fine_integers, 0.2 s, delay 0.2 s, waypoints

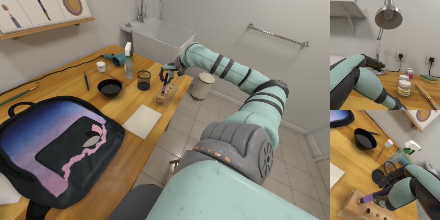R 389 -522 159, -2 -1 -100, 100 -3 -1, 17, tips 12 25 104, 20 54 105, 5 56 105. L 341 449 119, 74 -52 -43, -67 -62 -41, 81, tips 13 10 103, 18 -89 104, 3 -89 105. Base. Head -55 43. Camera 150 -68 532, 26 -60 -76, -80 -57 18
38883,-52193,15910,-22524,-21805,228,1731,1248,2470,10406,1963,5369,10461,548,5552,10545,34089,44884,11937,22233,-13388,16318,8060,1268,1026,10333,1783,-8897,10428,340,-8946,10526,0,0,0,-9605,7488

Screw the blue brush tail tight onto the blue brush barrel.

38969,-52238,15993,-11847,-29027,21,1827,1288,2377,10404,1963,5469,10561,540,5515,10488,34143,44851,11923,22215,-13378,16345,8060,1267,1024,10334,1784,-8896,10429,340,-8944,10527,90,-1,-2,-9446,7450
